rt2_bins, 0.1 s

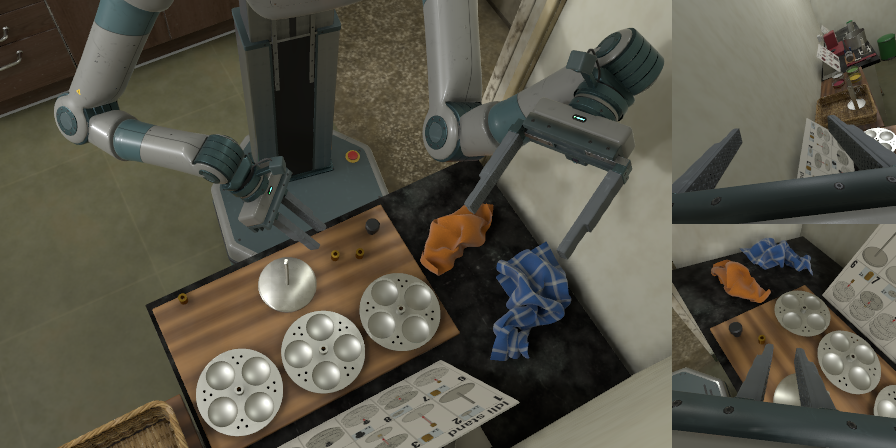R 455 -109 157, 42 56 -71, 83 -56 5, 32. L 706 77 600, 56 -77 -29, -81 -44 -40, 128. Camera 973 -290 1355, -40 17 -90, 31 95 4

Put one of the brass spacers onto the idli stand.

0 128 135 114 127 130 133 191 128 128 128 128 128 128 0
